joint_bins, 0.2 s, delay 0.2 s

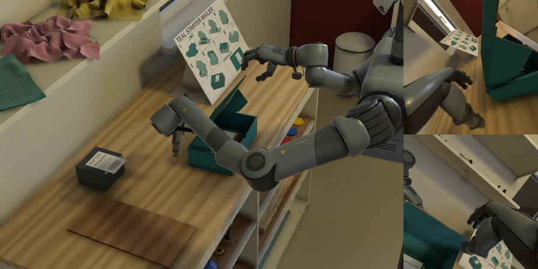R joints 20 32 -42 141 -23 -89 55, 506 -103 298, 60 -3 -80, 80 -4 60, 42, tips 16 18 123, 26 76 124, 6 76 125, -13 40 66. L joints 54 41 -43 74 92 -60 -45, 689 115 120, 9 -12 -99, -33 93 -14, 79, tips 16 1 123, 28 -95 125, 6 -94 124, -13 -41 67. Torso joints 737. Base. Camera -26 1414 1248, 35 -72 -60, -92 -40 -5

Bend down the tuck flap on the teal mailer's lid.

141 113 116 113 121 122 132 113 128 128 128 128 128 128 128 128 128 128 128 128 133 105 125 106 124 134 115 212 128 128 128 128 128 128 128 128 128 128 128 128 128 128 128 128
